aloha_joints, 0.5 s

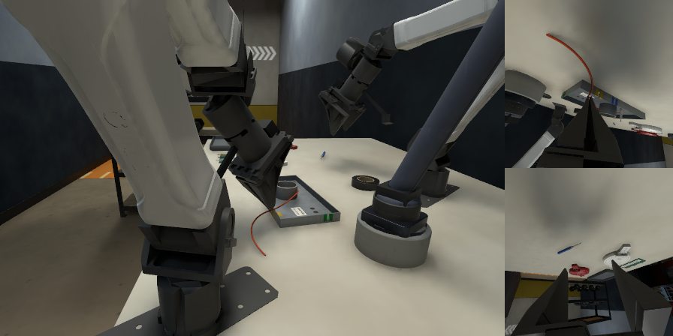R joints 0 -26 130 41 87 -10, 320 -301 116, 58 4 -82, -16 98 -6, 75. L joints 46 -29 149 33 62 -33, 164 105 43, -6 -63 -78, 100 3 -9, 2. Camera -164 385 241, 77 -57 -30, -60 -80 0
[0.808, -0.510, 2.592, 0.570, 1.078, -0.576, 0.03, -0.007, -0.462, 2.275, 0.715, 1.524, -0.175, 1.00]

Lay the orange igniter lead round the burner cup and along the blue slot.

[0.513, -0.377, 2.588, 0.493, 0.957, -0.813, 0.02, -0.007, -0.462, 2.275, 0.715, 1.524, -0.175, 1.00]
